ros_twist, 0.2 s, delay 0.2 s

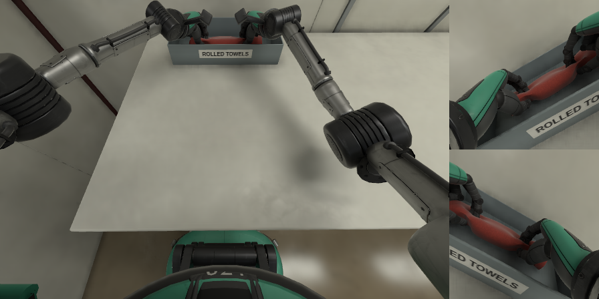R 821 -73 836, 36 26 -90, 92 7 39, 12, tips 17 34 124, 24 61 126, 7 62 124, -11 43 56, -22 42 51. L 816 76 836, 36 -26 -89, -92 8 -40, 14, tips 15 -34 124, 23 -62 124, 6 -63 124, -10 -43 56, -22 -42 51. Base. Head 0 46. Camera 190 0 1156, 48 0 -88, 0 -100 0

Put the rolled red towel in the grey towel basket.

right_twist: {linear: {x: 0.005, y: 0.000, z: -0.006}, angular: {x: -0.04, y: 0.04, z: -0.05}}
right_gripper: {position: 0.003}
right_thumb: {thumb_x: -0.006, thumb_y: -0.097, thumb_z: 0.031}
right_index: {index_x: 0.007, index_y: 0.072, index_z: 0.017}
right_middle: {middle_x: 0.001, middle_y: 0.060, middle_z: 0.017}
right_ring: {ring_x: 0.001, ring_y: -0.007, ring_z: 0.013}
right_little: {little_x: 0.000, little_y: -0.005, little_z: 0.007}
left_twist: {linear: {x: 0.002, y: 0.000, z: -0.005}, angular: {x: 0.00, y: 0.03, z: 0.00}}
left_gripper: {position: 0.005}
left_thumb: {thumb_x: -0.008, thumb_y: 0.093, thumb_z: 0.030}
left_index: {index_x: 0.007, index_y: -0.058, index_z: 0.011}
left_middle: {middle_x: 0.004, middle_y: -0.065, middle_z: 0.016}
left_ring: {ring_x: 0.001, ring_y: 0.005, ring_z: 0.019}
left_little: {little_x: 0.000, little_y: 0.001, little_z: 0.008}
cmd_vel: {linear: {x: 0.000, y: 0.000}, angular: {z: 0.00}}
head: {pan: 0.00, tilt: 0.00}
